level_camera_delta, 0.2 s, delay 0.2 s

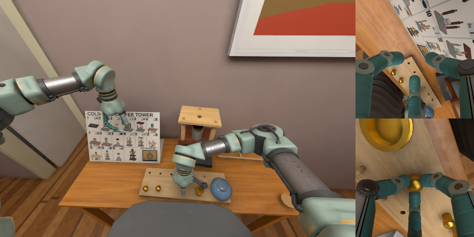R 25 596 240, 0 100 -1, -88 0 -47, 16, tips 0 -15 145, 14 8 145, -14 8 145. L -267 377 417, 0 100 0, 3 0 100, 36, tips 0 26 147, 23 -13 147, -23 -13 147. Base. Camera 645, 0 62 78, 100 0 0

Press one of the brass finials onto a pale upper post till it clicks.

R500490502500500500516t500533478i462477464m538478465 L500500500500500500499t500500500i500500500m500500500 B500500500
